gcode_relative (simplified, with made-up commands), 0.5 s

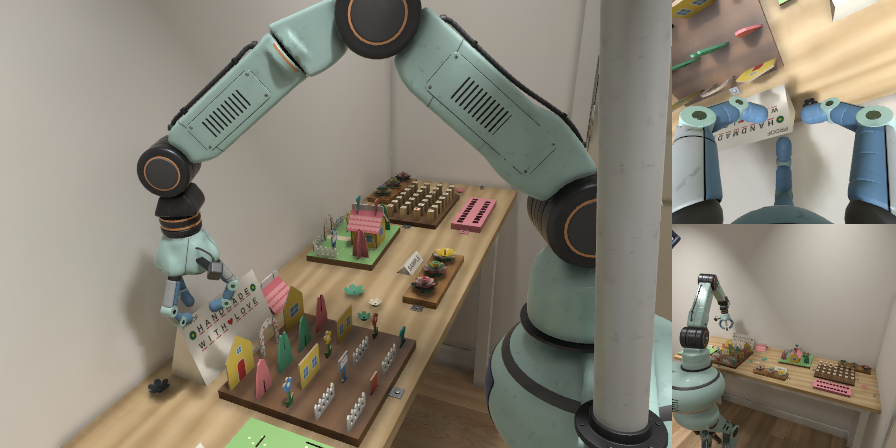R 514 195 166, 3 -3 -100, 79 61 0, 38, tips 0 -27 133, 24 14 132, -23 13 132. Base. Camera -25 724 616, 43 -81 -39, -89 -45 -5

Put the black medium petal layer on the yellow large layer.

G91 G1 X59.1 Y23.2 Z-60.3 A0.1 B-1.7 C-19.9 S37.8
